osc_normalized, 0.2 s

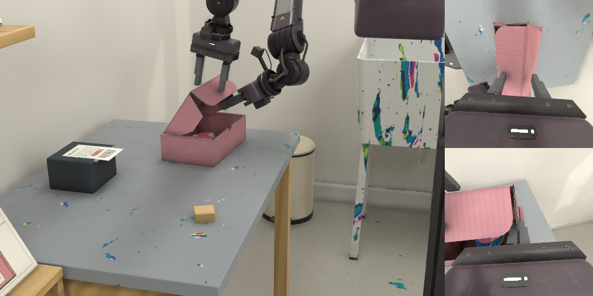R 485 -107 99, 87 -6 -49, -8 -100 -2, 2. L 496 -12 178, 18 -1 -98, 98 -8 18, 55. Base. Camera -66 1453 576, 32 -88 -34, -94 -34 -2

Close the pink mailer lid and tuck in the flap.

[0.000, 0.000, 0.000, 0.000, 0.000, 0.000, 1.00, 0.049, -0.005, -0.058, -0.010, -0.051, -0.006, 0.00, 0.000, 0.000, 0.000]
